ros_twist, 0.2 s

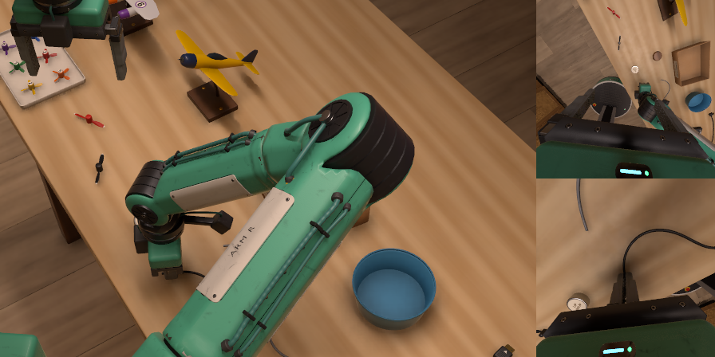R 473 -209 12, 1 1 -100, -98 -19 -1, 3. L 569 -102 364, 0 0 -100, 0 -100 0, 110. Camera -232 -430 1173, 61 5 -79, 7 -100 -1

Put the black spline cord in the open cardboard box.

right_twist: {linear: {x: -0.011, y: -0.004, z: 0.058}, angular: {x: 0.00, y: 0.00, z: 0.00}}
right_gripper: {position: 0.000}
left_twist: {linear: {x: 0.000, y: 0.000, z: 0.000}, angular: {x: 0.00, y: 0.00, z: 0.00}}
left_gripper: {position: 0.110}
